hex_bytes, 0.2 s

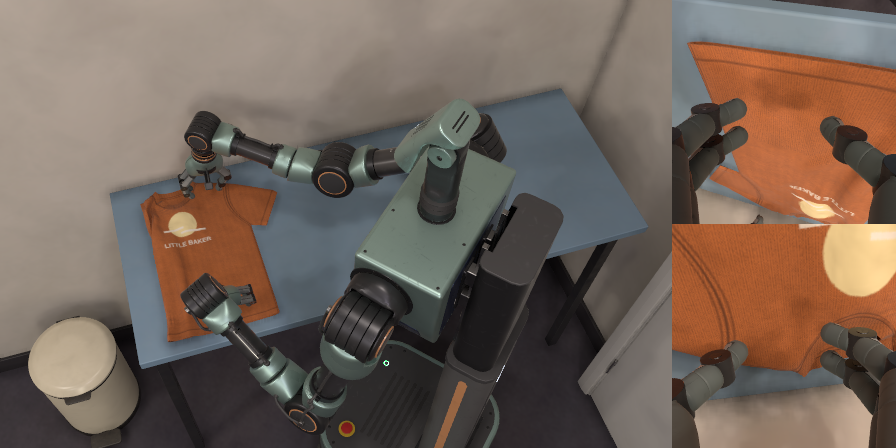R -320 1556 1129, -13 99 4, -95 -11 -29, 54, tips 0 -36 146, 12 35 147, -12 35 147. L -227 1559 806, 11 91 40, -93 24 -28, 54, tips 0 36 146, 12 -35 147, -12 -35 147. Base. Camera 1616, 1 84 55, 100 -1 0

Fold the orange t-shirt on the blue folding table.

8037CE8AB84C7BA7F192180080080080080080080080080081D7CE8AD75884E846911800800800800800800800800800800800800
